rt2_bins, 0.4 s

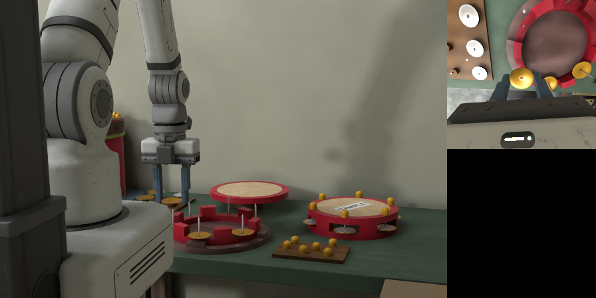R 466 -9 90, 1 0 -100, 4 -100 0, 44. Base. Camera -736 -436 397, 95 25 -16, 25 -97 -2

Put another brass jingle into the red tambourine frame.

0 129 128 118 128 128 128 163 128 128 128
